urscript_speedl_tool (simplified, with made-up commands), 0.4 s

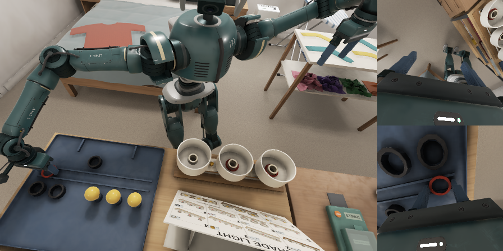R -512 713 268, 1 100 0, -99 1 11, 53. L 531 335 562, 0 100 0, -89 0 -46, 110. Base. Camera 736, 5 81 58, 100 -7 0

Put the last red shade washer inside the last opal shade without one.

right: speedl(in_tool([-0.002, -0.001, -0.146, 0.00, 0.00, 0.00]), a=5)
right: rq_move(156)
left: speedl(in_tool([0.000, 0.000, 0.000, 0.00, 0.00, 0.00]), a=5)
left: rq_move(0)
set_base([0.000, 0.000, 0.000])
